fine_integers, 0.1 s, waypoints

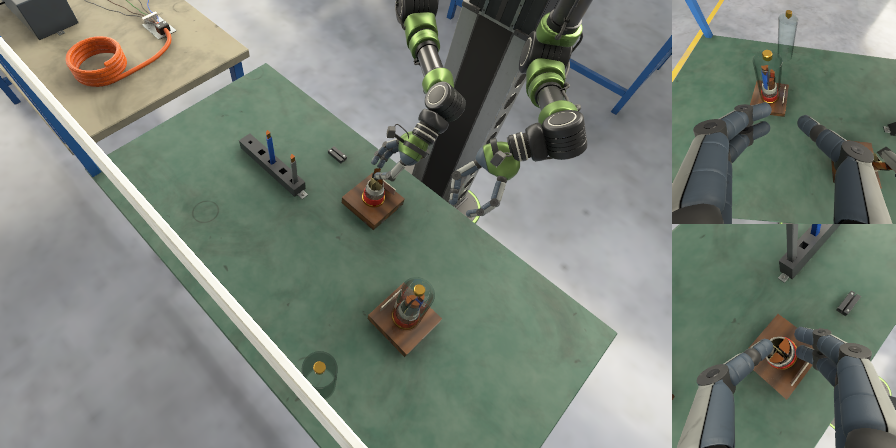R 481 66 155, 42 -45 -79, -73 -69 0, 24, tips 0 -21 146, 12 20 146, -12 20 146. L 502 318 282, 77 2 -64, 4 -100 0, 29, tips 0 24 146, 12 -22 146, -12 -23 146. Base. Camera 1062 469 1039, -37 -35 -86, -72 69 3
48050,6568,15457,25228,-10872,8642,2414,0,-2106,14552,1151,2002,14640,-1152,2034,14639,50205,31770,28250,-28358,-530,-13238,2921,0,2387,14576,1152,-2233,14645,-1152,-2254,14632,0,0,0

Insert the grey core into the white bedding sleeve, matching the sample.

48025,6899,18364,25782,-10608,9857,2806,0,-2313,14546,1151,2265,14638,-1151,2233,14639,50177,31846,28233,-28350,-523,-13234,2913,0,2296,14569,1152,-2292,14640,-1151,-2172,14624,-12,-68,-4
